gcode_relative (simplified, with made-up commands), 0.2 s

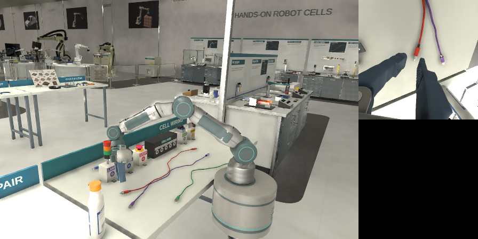R 576 353 74, -29 19 -94, -76 55 34, 28. Base. Camera -143 1298 736, 38 -88 -27, -91 -41 4

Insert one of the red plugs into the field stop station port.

G91 G1 X1.9 Y6.5 Z-10.2 A0.0 B0.0 C0.4 S27.9
